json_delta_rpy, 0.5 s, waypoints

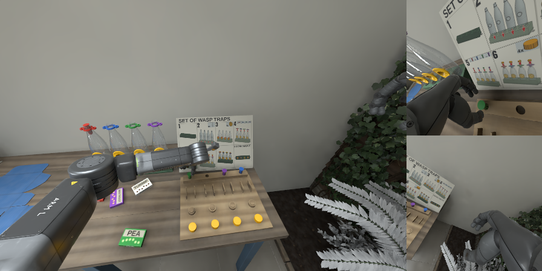R 378 -442 481, 0 0 -100, 100 -8 0, 52, tips 15 13 124, 24 80 125, 7 80 125, -10 40 66, -21 39 59. L 550 69 90, 0 1 -100, -79 -61 0, 40, tips 15 -19 124, 24 -74 125, 6 -75 125, -10 -40 66, -21 -39 59. Base. Head 0 36. Camera 83 -3 643, 80 0 -59, 0 -100 0

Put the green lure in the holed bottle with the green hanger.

{"right": {"position": {"x": -0.1, "y": 0.5, "z": 0.2}, "thumb": {"thumb_x": 0.1, "thumb_y": 0.1, "thumb_z": 0.0}, "index": {"index_x": 0.0, "index_y": 0.1, "index_z": 0.0}, "middle": {"middle_x": 0.0, "middle_y": 0.1, "middle_z": 0.0}, "ring": {"ring_x": 0.0, "ring_y": 0.0, "ring_z": 0.2}, "little": {"little_x": -0.4, "little_y": 0.0, "little_z": -0.7}}, "left": {"position": {"x": -1.5, "y": 1.3, "z": -33.7}, "rotation": {"roll": -0.1, "pitch": -0.1, "yaw": 0.0}, "grip": 0.42, "thumb": {"thumb_x": 0.1, "thumb_y": 0.2, "thumb_z": 0.0}, "index": {"index_x": 0.0, "index_y": -0.1, "index_z": 0.0}, "middle": {"middle_x": 0.0, "middle_y": -0.1, "middle_z": 0.0}, "ring": {"ring_x": 0.0, "ring_y": -0.1, "ring_z": -0.2}, "little": {"little_x": 0.2, "little_y": 0.0, "little_z": 0.0}}, "base": {"forward": -0.1, "left": 0.1, "turn_left": 0.0}, "head": {"pan": 0.1, "tilt": 0.1}}
